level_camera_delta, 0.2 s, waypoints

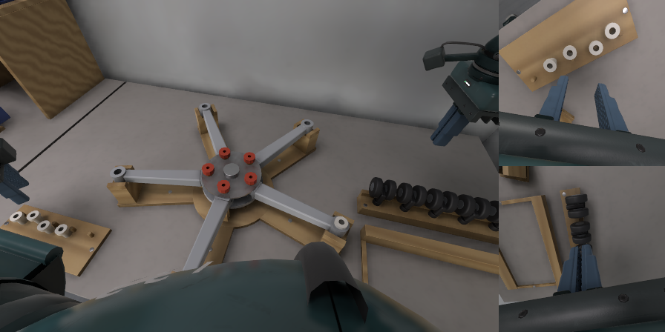R 361 297 329, -2 100 -2, 17 2 99, 3. L -475 397 278, 1 100 0, -55 0 84, 36. Base. Head 15 49. Camera 531, 0 76 66, 100 0 0

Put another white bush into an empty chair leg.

R500499500500500500504 L466536497500492501500 B500500500
